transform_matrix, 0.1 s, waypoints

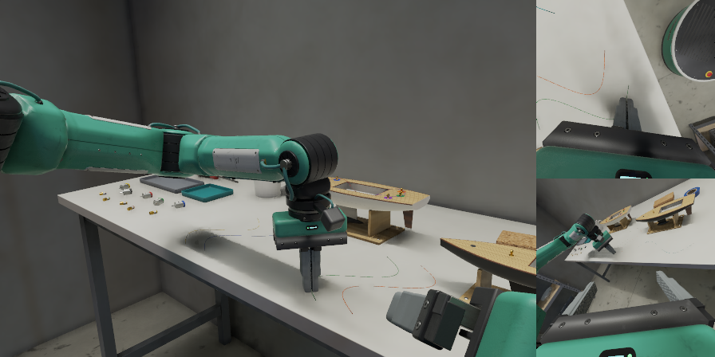R 608 -66 975, -2 90 -43, 89 -18 -42, 110. L 525 333 812, 0 1 -100, -99 -11 -1, 1. Camera 477 -300 1153, -2 97 -25, 100 1 -4
right matrix: 0.454 0.891 -0.016 0.608 0.392 -0.183 0.902 -0.066 0.800 -0.416 -0.432 0.975; gripper: 0.110
left matrix: 0.113 -0.994 0.005 0.525 -0.994 -0.113 0.011 0.333 -0.011 -0.006 -1.000 0.812; gripper: 0.001

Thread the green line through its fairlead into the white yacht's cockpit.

right matrix: 0.453 0.891 -0.016 0.608 0.391 -0.183 0.902 -0.066 0.801 -0.415 -0.432 0.975
left matrix: 0.114 -0.993 0.007 0.525 -0.993 -0.114 0.004 0.333 -0.003 -0.007 -1.000 0.812; gripper: 0.005
